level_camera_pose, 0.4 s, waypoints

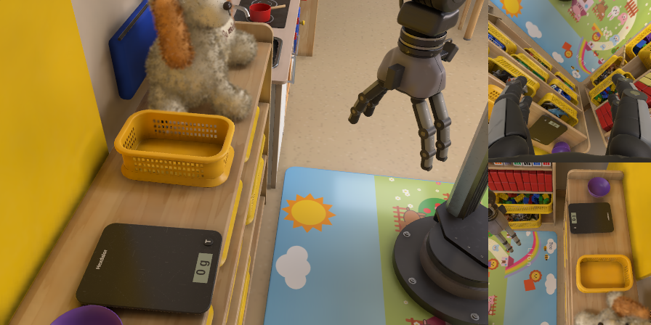R 244 443 589, 0 100 0, 59 0 -81, 126, tips 18 -74 147, 18 74 147, -18 74 147, -18 -74 147. Camera 1397, 0 65 76, 100 0 0
R561611397500600500559500419126t500500500i500500500m500500500r500500500

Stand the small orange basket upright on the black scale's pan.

R554610400493600501535503406103t500515499i500484499m500484499r500516499
